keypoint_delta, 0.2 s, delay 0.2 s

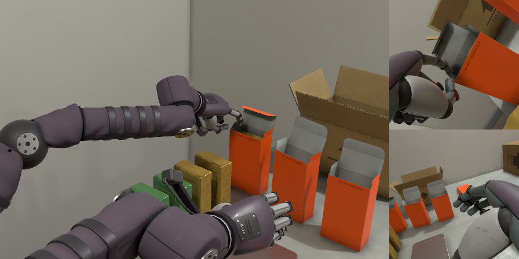R 66 520 754, -10 60 79, 95 -19 26, 114, tips 15 -24 137, 21 109 141, 4 109 141, -13 110 136, -28 111 118. L 62 670 1360, 1 88 48, -84 26 -47, 0, tips 24 -74 113, 22 -119 137, 5 -31 68, -9 -30 61, -21 -30 57. Camera 841, 1 44 90, 100 -1 0

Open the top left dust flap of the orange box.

R500500500500500500500500500 L492487505507507485506507487t500500500i500502502m500501500l500501501
